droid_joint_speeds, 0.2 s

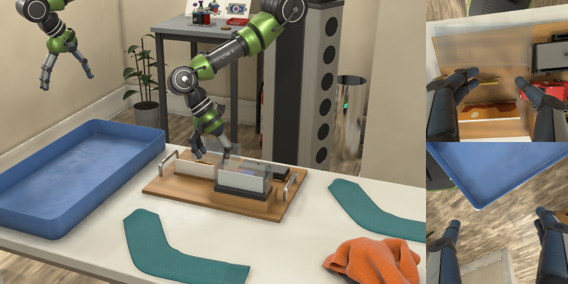R joints 4 45 31 -3 -116 -5, 626 -266 221, 0 0 -100, 100 0 0, 126, tips 0 -75 146, 12 74 147, -12 74 147. L joints -15 10 58 -26 -97 -60, 415 160 53, -19 -10 -98, -28 96 -5, 62, tips 0 40 145, 12 -39 146, -12 -39 147. Torso joints 820. Base. Camera 1231 1173 705, -57 -70 -42, -77 64 -2

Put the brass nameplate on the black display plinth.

[0.00, 0.00, 0.01, 0.00, 0.00, 0.00, 0.00, 0.000, 0.000, 0.000, 0.000, 0.000, 0.000, 0.000, 0.000, 0.000, -0.09, 0.22, -0.40, 0.05, 0.13, 0.15, 0.51, 0.000, 0.000, 0.000, 0.000, 0.000, 0.000, 0.000, 0.000, 0.000, 0.000, 0.000, 0.000, 0.00]
